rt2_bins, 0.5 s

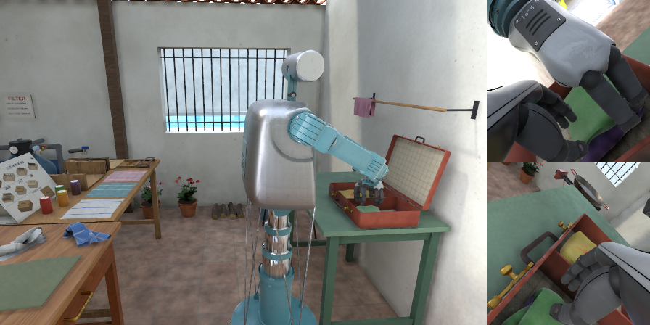R 452 123 85, 1 0 -100, -1 100 0, 32, tips 15 24 124, 21 71 125, 4 70 125. L 528 125 85, 0 0 -100, 0 100 0, 32, tips 15 -24 125, 21 -70 126, 4 -70 126. Base. Camera -260 -1191 682, 8 96 -27, 100 -8 0

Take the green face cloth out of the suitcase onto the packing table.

0 128 128 125 128 128 128 171 128 128 128 128 128 128 128 128 128 128 128 125 128 128 128 169 128 128 128 128 128 128 128 128 128 128 128 128
